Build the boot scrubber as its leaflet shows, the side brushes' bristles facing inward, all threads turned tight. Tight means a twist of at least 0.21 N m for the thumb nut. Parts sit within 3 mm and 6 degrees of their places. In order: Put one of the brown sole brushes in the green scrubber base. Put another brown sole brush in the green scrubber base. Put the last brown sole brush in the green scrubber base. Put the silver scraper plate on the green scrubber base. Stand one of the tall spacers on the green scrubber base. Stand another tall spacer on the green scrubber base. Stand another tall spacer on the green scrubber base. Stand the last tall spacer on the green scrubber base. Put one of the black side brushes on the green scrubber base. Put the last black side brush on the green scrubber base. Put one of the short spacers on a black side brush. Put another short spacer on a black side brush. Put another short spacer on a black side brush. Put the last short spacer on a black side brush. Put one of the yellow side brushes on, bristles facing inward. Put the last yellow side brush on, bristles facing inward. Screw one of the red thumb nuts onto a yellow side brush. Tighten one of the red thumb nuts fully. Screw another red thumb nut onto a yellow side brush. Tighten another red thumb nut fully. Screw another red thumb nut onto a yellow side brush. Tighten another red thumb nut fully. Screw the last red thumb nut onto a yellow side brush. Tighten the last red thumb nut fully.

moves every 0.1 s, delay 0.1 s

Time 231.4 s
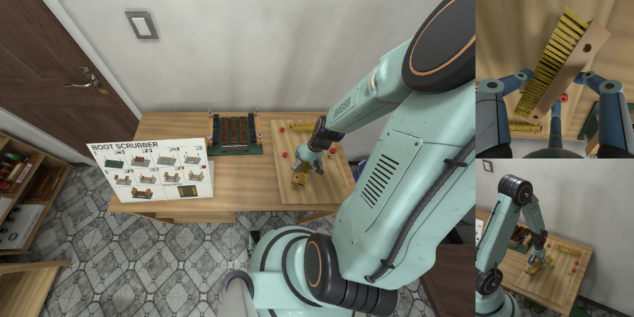C563 R572664325500600500410499544065t500453647i533521646m471520646e564523287 E500562

R485480528500539501500
R485481527500538501500
R485480528500538501500i498495499
R485480528500538501500
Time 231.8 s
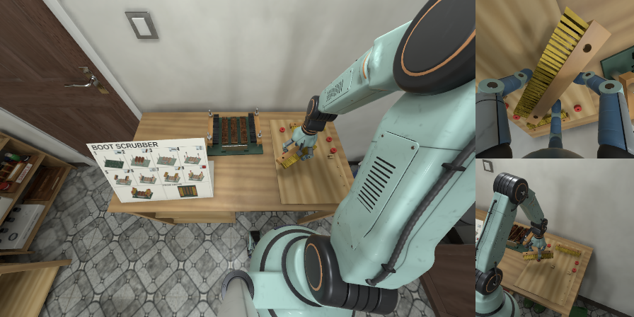C563 R566655337499600500450500586065t500453647i532521646m471520646e560522286 E500562

R485480528500538501500
R485481528500538501500
R486485527499538501500
R486489527499537501500
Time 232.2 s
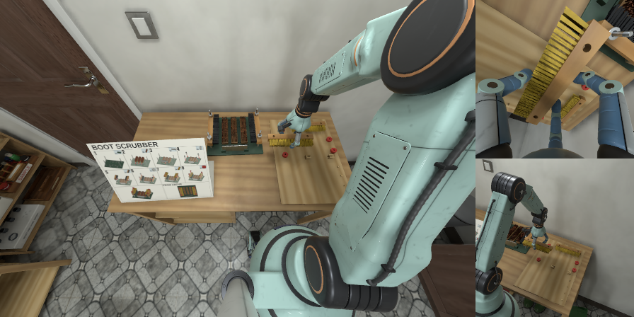C563 R559647350499600500505500600064t500453647i532521646m471520646e557523287 E500562

R486493528500537501500
R485496529500538501500
R485498528500538501500
R485499528500538501500
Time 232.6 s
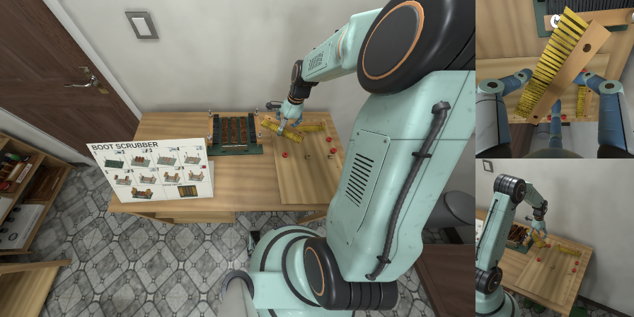C563 R553644362498600500559501581064t500453647i532521646m471520646e554527293 E500562

R486499527499538501500i499494500m503493499
R486499527499537501500
R485499527500537501500
R486500525500535501500i496497499m504494499
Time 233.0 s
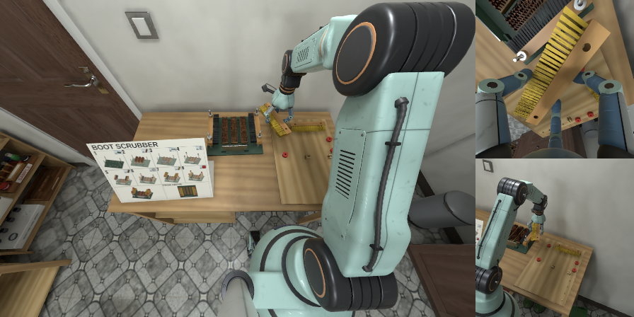C563 R546644375497600499593503536064t500453647i533520646m472520646e552534300 E500562

R490506518500525500500
R495512510500514500500
R498508504
R500502501
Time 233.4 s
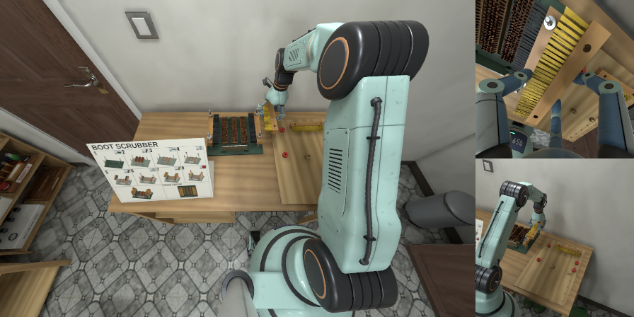C563 R543647381497600500600503504064t500453647i532521646m472520646e550540306 E500562

hold
R500500500i498496499
hold
hold
R491499500
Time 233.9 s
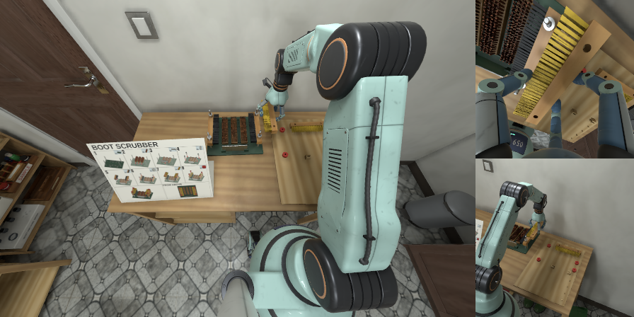C563 R543647382497600500600503504064t500453647i532521646m472520646e550541306 E500562

R481499500
R475500500i499495499m504494498
R474500500
R477501500
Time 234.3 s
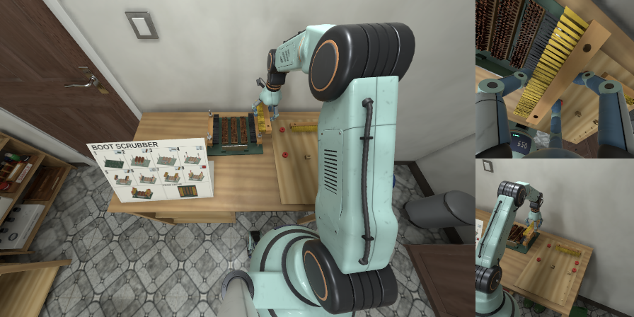C563 R534647382497600500600503504064t500453647i532520646m472520646e546541306 E500562

R482503499499499501500
R490506500i497497500
R497507501
R500507500
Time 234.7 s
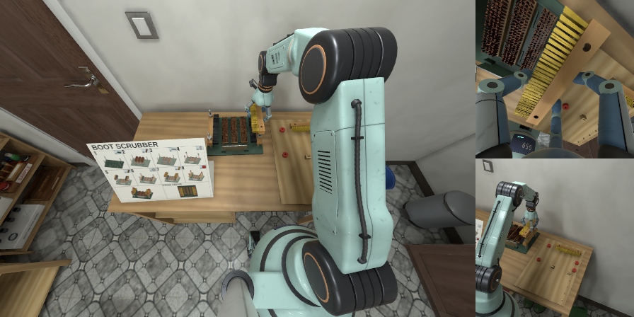C563 R528649382497600499600504505064t500453647i532521646m472520646e543543307 E500562

R500506499
R500504500
hold
hold
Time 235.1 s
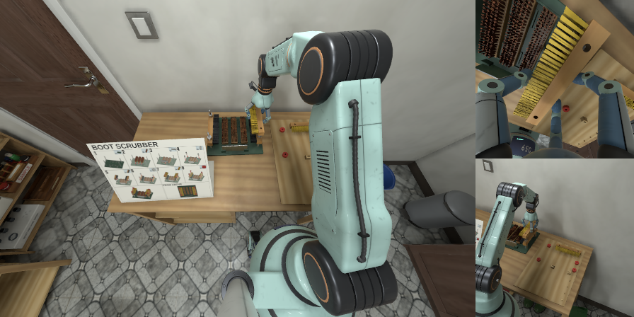C563 R528651382496600499600504505064t500453647i532521646m472520646e543544308 E500562

hold
R500509500
R500517500
R500517500
R500513499i498495499
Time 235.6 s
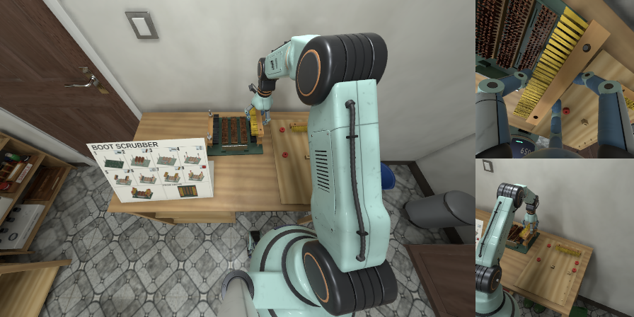C563 R528655382496600499600504505064t500453647i532521646m472520646e542546309 E500562

hold
R500501500
hold
hold
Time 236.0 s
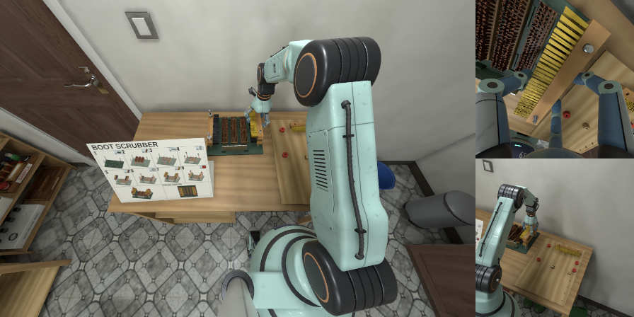C563 R528659382496600499600504505063t500453647i531521646m472520646e542547311 E500562

Rt500507499i499497499m503496499
Rt500502500i500499500m501498500
Rt500499500i501500500m499500500
Rt500497500i503501500m497501500
Rt500495500i505502500m495502500
Rt500490500i514507500m482508500
Rt500494500i512505501m484506501
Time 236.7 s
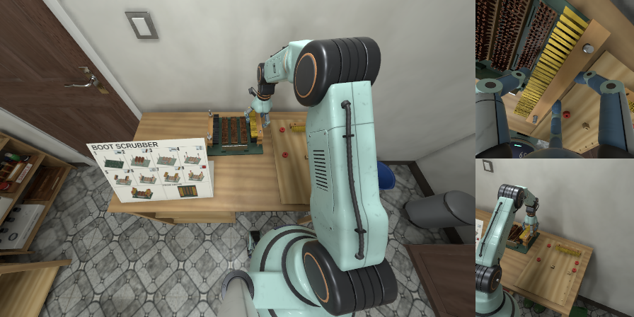C563 R528659382496600499600504505072t500448647i535522646m469522646e542547311 E500562

Rt500501500
Rm496500500
hold
hold
